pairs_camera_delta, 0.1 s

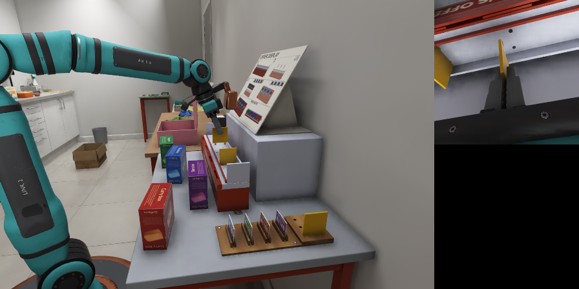R 9 -52 913, 38 87 32, -14 -28 95, 3. Camera 399, -2 -96 -29

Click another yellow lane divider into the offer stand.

position x=+3 y=+15 z=+23 rotation rx=+0.4 ry=-0.2 rz=+0.1 grip=-3
